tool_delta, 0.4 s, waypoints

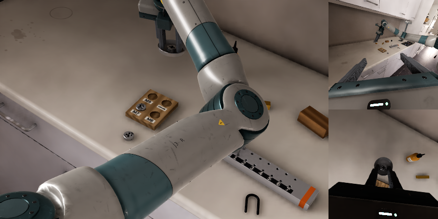R 59 700 984, 10 93 35, 96 0 -28, 32. L -564 531 793, 95 27 12, 20 -28 -94, 128. Camera 1727, 4 68 73, 100 -6 0

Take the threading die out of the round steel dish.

R496500482501499500501 L500499500
